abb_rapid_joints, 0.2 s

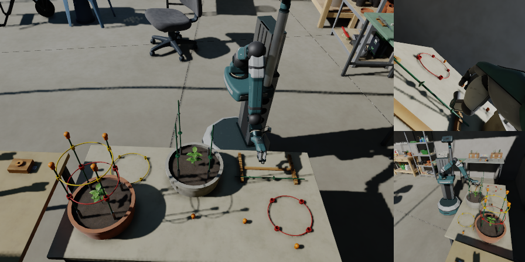R joints -82 46 107 -35 0, 133 656 746, 5 44 -90, 13 89 44, 8, tips 17 30 107, 18 64 108, 6 43 74. Torso joints 485. Base. Camera 664 1487 1911, -15 -69 -71, -98 20 2
MoveAbsJ [-82.3,45.5,106.6,-35.2,0.4], vmax, fine, tool0;
g_MoveTo 8.5;
Set_thumb [17.3,30.0,106.5];
Set_index [17.8,63.8,107.6];
Set_middle [6.2,43.3,74.3];
Set_torso [485.1];
Set_base [0.0,0.0,0.0];

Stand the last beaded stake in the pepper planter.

MoveAbsJ [-85.0,51.4,100.7,-33.7,8.6], vmax, fine, tool0;
g_MoveTo 8.2;
Set_thumb [17.3,30.0,106.6];
Set_index [17.8,63.7,107.6];
Set_middle [6.2,43.5,74.6];
